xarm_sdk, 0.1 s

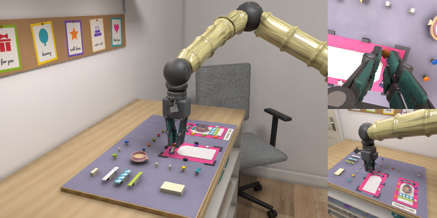R 686 83 77, 1 0 -100, 100 -9 1, 15. Camera 395 978 498, 33 -89 -31, -94 -35 -1
arm.set_servo_cartesian([685.7, 82.5, 77.0, 179.4, -0.1, 85.1])
arm.set_gripper_position(113)

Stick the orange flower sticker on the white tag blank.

arm.set_servo_cartesian([633.0, 77.4, 74.8, 180.0, -0.1, 85.1])
arm.set_gripper_position(101)
